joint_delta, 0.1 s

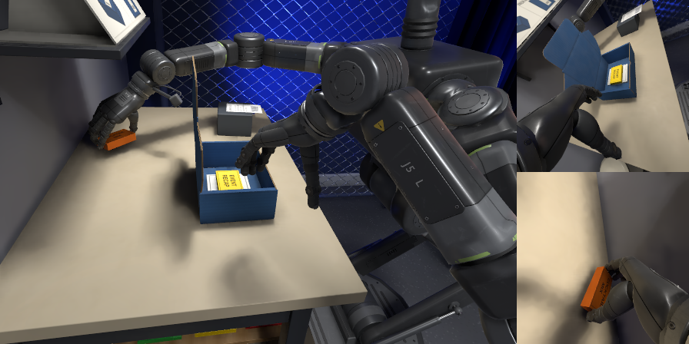R joints 97 36 -94 69 75 -44 -13, 715 -219 840, 29 -28 -91, 70 72 0, 86, tips 15 -3 125, 21 99 126, 4 97 125, -13 94 122, -28 95 107. L joints 57 64 -18 130 98 -89 -1, 372 224 960, 1 0 -100, -52 85 -1, 96, tips 15 15 122, 21 -109 123, 4 -110 124, -13 -109 120, -28 -107 100. Torso joints 189. Base. Camera 512 645 1234, -19 -84 -50, -98 18 8

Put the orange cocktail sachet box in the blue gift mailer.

R515501509503510479493485t499512501i500495501m500496500r500499500l500500500 Lt500500500i500501500m500500499r500500501l500500500 B500500500
